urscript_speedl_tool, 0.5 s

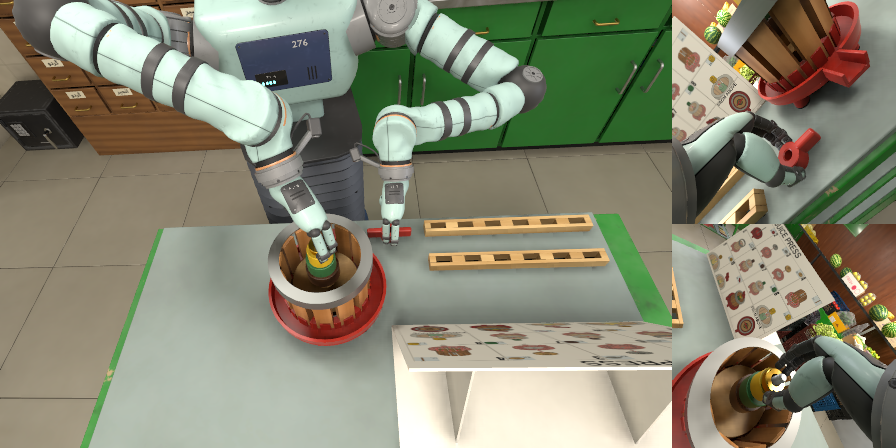R -69 486 329, 1 100 0, 49 0 -87, 32, tips 13 16 105, 20 61 105, 5 60 105. L 54 653 462, 0 100 0, 2 0 100, 32, tips 13 -16 105, 20 -62 106, 6 -61 106. Base. Camera 686, -7 80 60, 100 8 0

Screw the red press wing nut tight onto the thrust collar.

speedl(in_tool([-0.083, -0.076, -0.069, 0.00, 0.00, 0.00]), a=5) # right
rq_move(114) # right
set_thumb([0.000, -0.002, 0.000]) # right
set_index([0.000, 0.007, 0.000]) # right
set_middle([0.000, 0.007, 0.000]) # right
speedl(in_tool([0.000, 0.000, 0.000, 0.00, 0.00, 0.00]), a=5) # left
rq_move(214) # left
set_thumb([0.001, -0.019, -0.005]) # left
set_index([0.000, 0.010, -0.003]) # left
set_middle([0.000, 0.011, -0.004]) # left
set_base([0.000, 0.000, 0.000])
